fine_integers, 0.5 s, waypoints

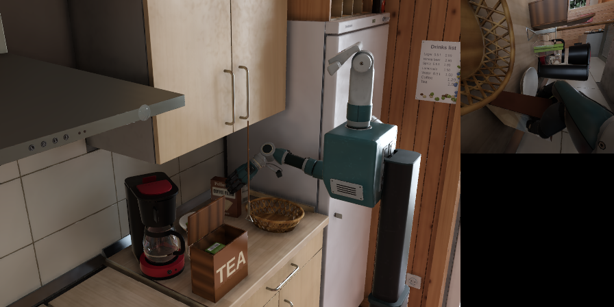R 656 -169 132, 68 14 -72, -21 98 -1, 40, tips 16 18 124, 21 73 125, 4 73 125, -13 72 122, -28 72 109. Camera -448 1336 985, 56 -75 -35, -81 -59 -2
65564,-16850,13177,-2561,23674,906,3987,1587,1808,12434,2114,7290,12526,412,7300,12517,-1291,7241,12186,-2782,7168,10927

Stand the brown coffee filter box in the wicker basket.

64263,-11708,18542,-710,23472,489,2487,1634,4038,11943,2096,6073,12317,385,6728,12394,-1276,6904,12200,-2690,6933,10929
